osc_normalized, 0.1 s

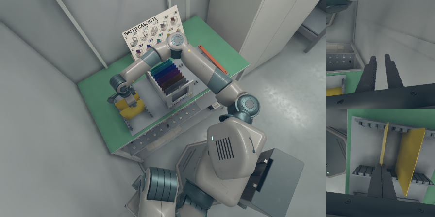R 612 -40 1008, 0 0 -100, 91 -42 0, 0. L 248 288 1303, 24 37 -90, 6 92 39, 20. Base. Camera 147 148 1948, 29 -25 -92, -83 -54 -12

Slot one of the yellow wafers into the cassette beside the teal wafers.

[0.000, -0.001, 0.050, 0.000, 0.000, 0.000, 1.00, 0.000, 0.000, 0.000, 0.000, 0.000, 0.000, 0.69, 0.000, 0.000, 0.000]
